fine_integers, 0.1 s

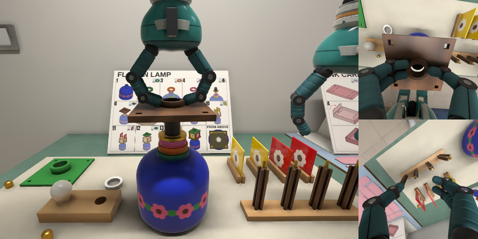R 463 -249 185, 0 0 -100, 46 89 1, 58, tips 0 -38 146, 12 36 147, -12 37 146. L 483 11 217, -1 -1 -100, 7 -100 1, 34, tips 0 26 129, 12 -25 130, -12 -26 130. Base. Head 0 17. Camera 199 0 281, 96 0 -30, 0 -100 0
46316,-24865,18461,7401,30512,87,5762,0,-3802,14553,1152,3648,14653,-1151,3692,14644,48308,1092,21749,31337,1064,-122,3385,0,2582,12923,1152,-2469,13015,-1151,-2558,13022,0,0,0,1,2999

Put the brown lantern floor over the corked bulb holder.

46309,-24861,18466,7400,30511,87,5800,0,-3763,14561,1151,3620,14658,-1152,3729,14648,48308,1092,20849,31339,1058,-117,1894,0,1800,12621,1152,-1863,12806,-1151,-1841,12746,-9,24,1,-2,2999
